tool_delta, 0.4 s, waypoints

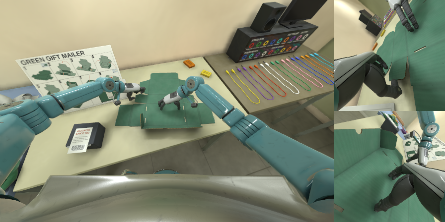R 19 550 377, -2 100 7, -100 -2 1, 90, tips 16 -6 124, 21 99 125, 4 99 125. L -188 547 470, 1 97 22, -84 13 -53, 27, tips 22 -19 106, 16 -78 108, 6 -44 74. Base. Head 0 57. Camera 566, 0 84 54, 100 0 0

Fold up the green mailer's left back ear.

R505494522502502501484t504517503i500500500m500493502 L515471503509503502502t497504500i500500500m500500500 B500500500
